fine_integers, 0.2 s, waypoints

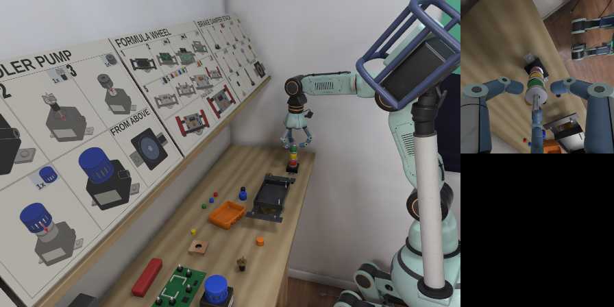R 497 12 112, 0 1 -100, -76 65 0, 47, tips 0 -32 132, 27 15 132, -27 15 132. Base. Camera -139 1116 691, 60 -67 -43, -76 -65 -4
49669,1235,11191,-13172,28449,97,4659,0,-3162,13196,2736,1499,13218,-2706,1528,13237,0,0,0

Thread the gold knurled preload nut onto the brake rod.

49765,1263,13791,-13172,28448,96,3933,0,-2862,13196,2236,1299,13018,-2206,1228,13037,14,-2,1
